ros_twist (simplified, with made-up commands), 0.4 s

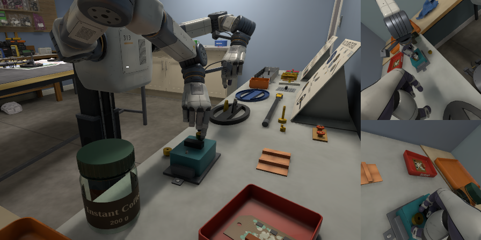R 472 -156 86, 0 0 -100, 53 -85 0, 21, tips 15 22 124, 15 72 126, 7 44 72, -10 41 65, -22 39 59. L 459 118 173, 0 0 -100, 0 100 0, 21, tips 15 -22 124, 15 -72 125, 7 -43 74, -10 -41 66, -21 -39 60. Camera 708 -724 354, -44 82 -35, 88 47 -1

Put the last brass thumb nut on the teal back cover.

right_twist: {linear: {x: -0.018, y: -0.006, z: 0.056}, angular: {x: 0.00, y: 0.00, z: 0.79}}
right_gripper: {position: 0.021}
right_thumb: {thumb_x: 0.000, thumb_y: 0.000, thumb_z: 0.000}
right_index: {index_x: 0.000, index_y: 0.000, index_z: 0.000}
right_middle: {middle_x: 0.000, middle_y: -0.001, middle_z: 0.004}
right_ring: {ring_x: 0.000, ring_y: 0.000, ring_z: 0.000}
right_little: {little_x: 0.000, little_y: 0.000, little_z: 0.000}
left_twist: {linear: {x: 0.000, y: 0.000, z: 0.000}, angular: {x: 0.00, y: 0.00, z: 0.00}}
left_gripper: {position: 0.021}
left_thumb: {thumb_x: 0.000, thumb_y: 0.000, thumb_z: 0.000}
left_index: {index_x: 0.000, index_y: 0.000, index_z: 0.000}
left_middle: {middle_x: 0.000, middle_y: 0.000, middle_z: 0.000}
left_ring: {ring_x: 0.000, ring_y: 0.000, ring_z: 0.000}
left_little: {little_x: 0.000, little_y: 0.000, little_z: 0.000}
